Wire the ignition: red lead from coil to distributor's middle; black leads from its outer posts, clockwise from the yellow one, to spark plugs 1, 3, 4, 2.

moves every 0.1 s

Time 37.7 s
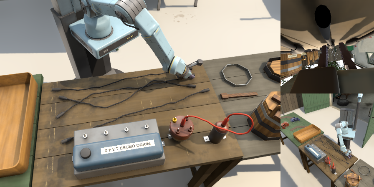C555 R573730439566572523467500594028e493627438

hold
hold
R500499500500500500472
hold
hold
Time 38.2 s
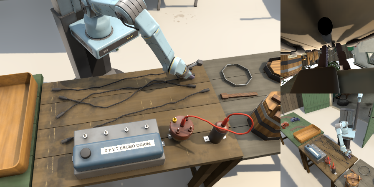C555 R573730439566572523467500594015e493627438

hold
hold
hold
hold
hold
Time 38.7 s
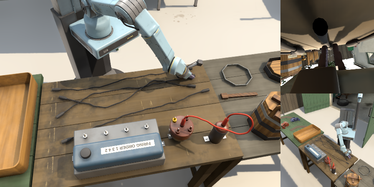C555 R573730439566572523467500594014e493627438

R499494499
R498486498498499501500
R496475494495495502500
R494469489491492504500
R492470485488490505500
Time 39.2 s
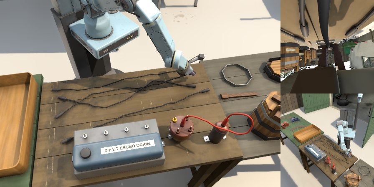C555 R571719435561576521459508591014e494618445

R491475483486489505500
R489479480486488505500
R489480479486488505500
R489480479486488505500
R489482479486488506500
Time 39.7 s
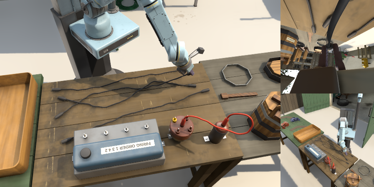C555 R565707424550586512438525574014e495607456

R488483477486488506500
R488483477486488505500
R487484476486489505500
R487485476486488505500
R488486475486488505500
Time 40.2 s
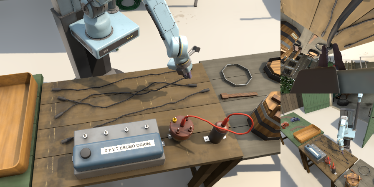C555 R558698411540592499421535550014e494603460

R487488475486488505500
R487489474486488505500
R487489474486489505500
R487490473486489505500
R486491472486488505500
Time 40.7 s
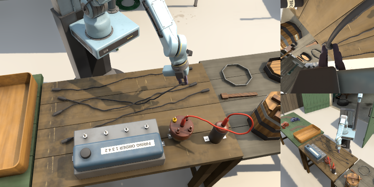C555 R551692397533593482409536521014e492601460

R486493472486488506500
R486494472485488506500
R486495472486488505500
R486496472486489505500
R486497471486488505500
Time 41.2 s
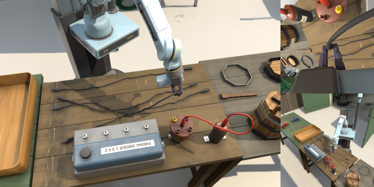C555 R543690381530589465405528490014e489602457

R488497472486488505500
R488497471486488505500
R490497471486488505500
R491497470486489505500
R493498470486489505500
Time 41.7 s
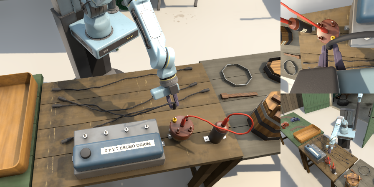C555 R538688365532580450408513463014e485605451

R500498469486488504500
R506501468487488504500
R511509470489491504500
R513516476492494503500
R510516486495496501500
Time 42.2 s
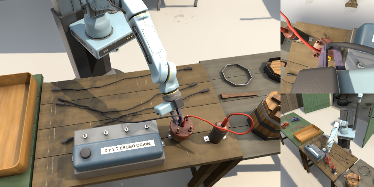C555 R542692350536572441416498446014e486615442

R504512494
R500506499
hold
hold
hold
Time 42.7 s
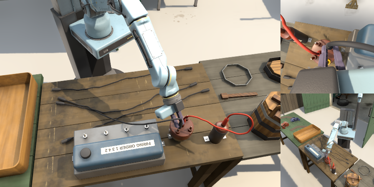C555 R543695349537571440416498446014e486618440

hold
R499501500
R499502499499500500500
R499506499
R499509500
R499511500
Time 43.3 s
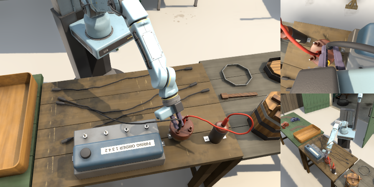C555 R542697349537571440416497446014e486619439

R500511500
R500512500
R500512500
R500512500
R500513500
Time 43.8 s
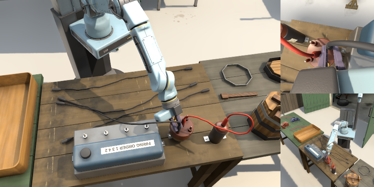C555 R542702349537570439416497446014e487622438

R500512500
hold
R500513500
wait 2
R500511500
R500509500
R500505500501500501500
R501502500500500500500
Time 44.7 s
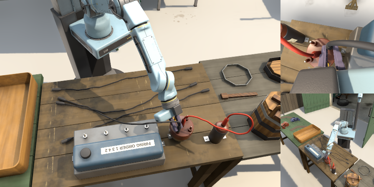C555 R542702349537569438416497446014e487622438

R501500500
R501499500500500500500
R501498500
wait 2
R501499500500500500514
R501500500
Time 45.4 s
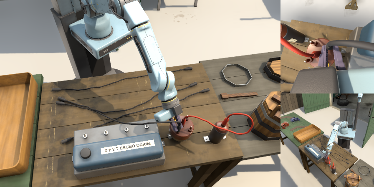C555 R542701349537570438416497446017e488621438

hold
R499501501
R497498505
R494494511501501500500
R489491521504504498500
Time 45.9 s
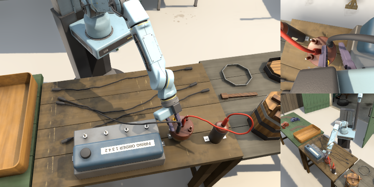C555 R541701351537570439416497447028e487619440

R485490529508507497500
R488494531511509496500
R494499528513510495500
R502503524514511495500
R508504521514511495500
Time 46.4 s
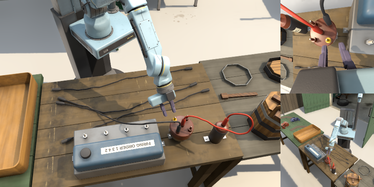C555 R537698366533579448408514463028e486608448

R512505519513511495500
R512505517514511495500
R514505517514511495500
R514505517513511495500
R515505517513511495500
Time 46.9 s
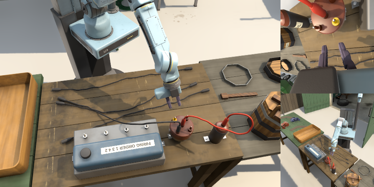C555 R544701376531587462405529489028e491609451

R514505516513511495500
R515506516514511495500
R516505515514511495500
R516505515513511495500
R516505515513511495500
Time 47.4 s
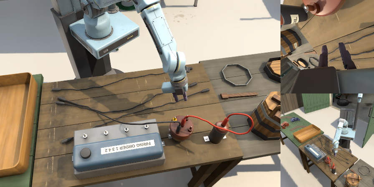C555 R552704385533592478409537518028e495612451

R516505515513511495500
R517505514513511495500
R517505515513510494500
R517505515514511494500
R515505514514511495500
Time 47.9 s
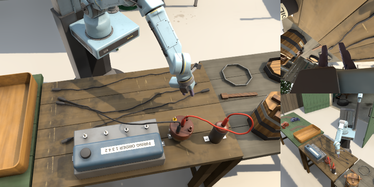C555 R561706393540592494420538546028e498616450

R516506514513511495500
R517506514513511495500
R517506514513511495500
R516506514513511494500
R516506514513510494500
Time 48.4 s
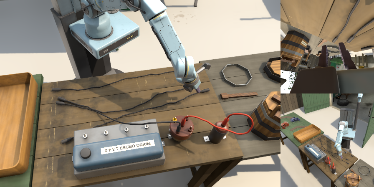C555 R570709401549587507436530570028e500620449

R516507514513510495500
R516508513513511495500
R516507513513511494500
R515508512513511494500
R514511511513511495500
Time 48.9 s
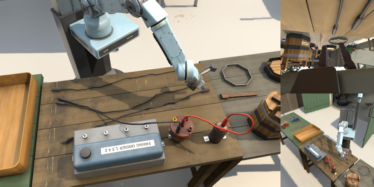C555 R579714408560578517455516588028e502626446

R513512510513511495500
R510513509511509495500
R507514506509507496500
R505513504506505498500
R503511502503503499500
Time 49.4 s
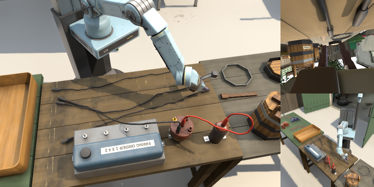C555 R584721412568570521470501595028e502632442

hold
R500502500
hold
hold
hold
R501502501
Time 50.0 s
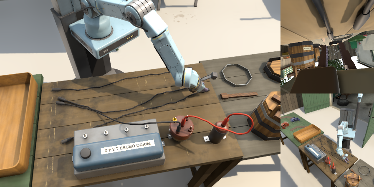C555 R585722413568570521471500596028e502633442

R503505502500499501500
R505509502
R507512502500499501500
R506514502500499501500
R504514502
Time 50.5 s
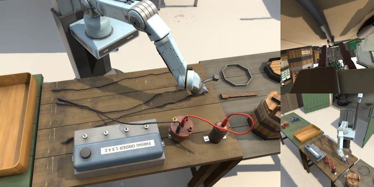C555 R587728414567571522469500595028e505638442

R502509501
R501506500
R501502500
hold
R500499500500500500472
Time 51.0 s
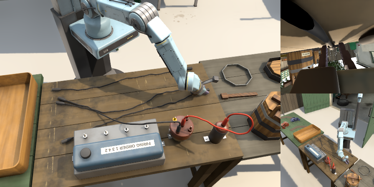C555 R588730414567571522469500595028e506640442

R500500500
hold
hold
hold
hold
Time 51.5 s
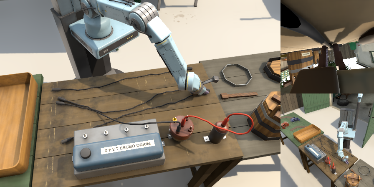C555 R588730414567571522469499595015e506640442

hold
hold
R499494499499500500500
R498487498498499501500
R495477497495497504500
R493472496492494508500
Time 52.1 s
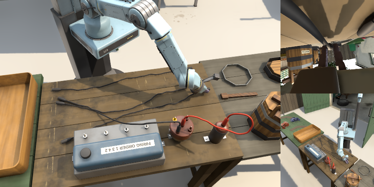C555 R587725413565574521467502594015e506636444

R491472494490493509500
R490476492489492510500
R488478490488492511500
R487478489488492511500
R486478489488492511500
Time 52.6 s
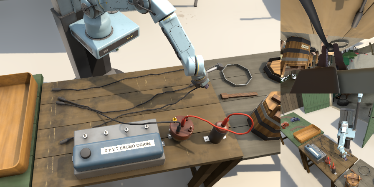C555 R581711408547588512452514587015e509625454

R486479488488492511500
R485480488488492511500
R484480486488492511500
R483481486488492511500
R483482486488492511500
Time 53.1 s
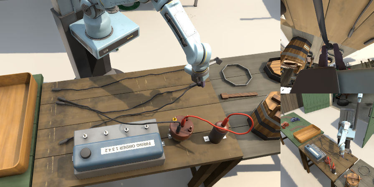C555 R572700401527596497436521574015e510619461

R482483485488492510500
R482486484488492510500
R480487483488492511500
R479488482488492511500
R479490481488492511500
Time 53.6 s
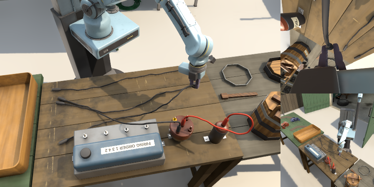C555 R562692392510597478421522557015e511615466

R478492481487492511500
R479494481488492510500
R479495481488492510500
R479496479488492511500
R480496479488492511500
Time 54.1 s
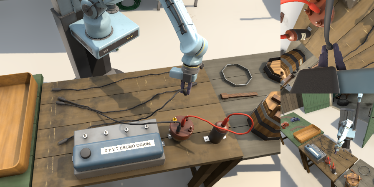C555 R550689381497590456409516539015e512614469

R482497477488492510500
R484498476487492510500
R487500473487492511500
R491502472488493510500
R494508473490494508500
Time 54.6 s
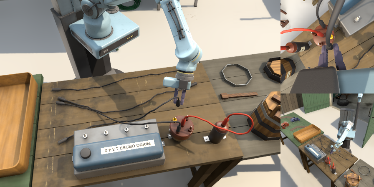C555 R542688367489576436403504523015e516619468

R495515477493495506500
R497516485496497504500
R499512494
R499506499499500500500
hold
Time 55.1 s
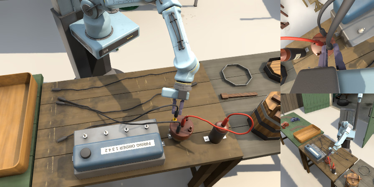C555 R540695360488570430402500518015e519626465

hold
hold
hold
hold
R500501499
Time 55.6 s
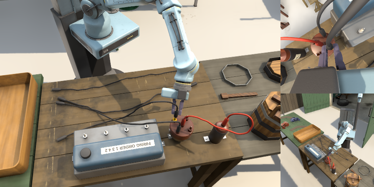C555 R540695360488570430402500518015e519626465

R500504499
R500508499
R500511500
R500513500
R500514500500500501500
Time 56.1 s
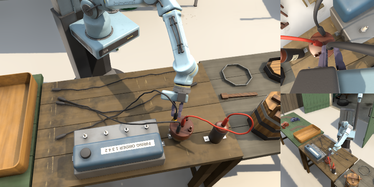C555 R540699360487570430402500518015e520629465

R500513500
R500512500
R500510500
R500511500
R500512500
hold
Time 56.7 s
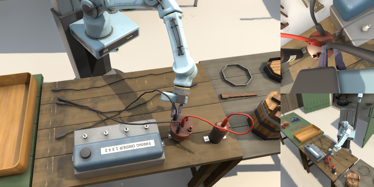C555 R540701360487569429402500517015e521631465

hold
R500510500
R500508500501500500500
R500504500
R500501500
R500499500500500500500
R500498500
hold
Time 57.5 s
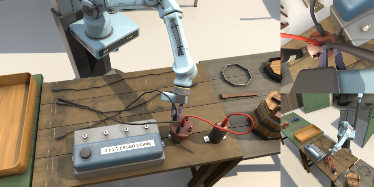C555 R540701360487569429402499517015e521631465

hold
R500498500500500500513
R500499500
hold
R501501501
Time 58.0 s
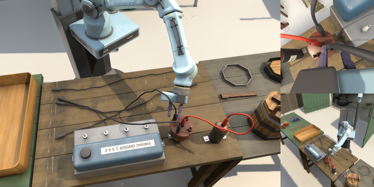C555 R540701360487569429402500517028e521631465

R502498506
R503495512501501499500
R505492523505503497500
R506492531509505494500
R507494532511506492500
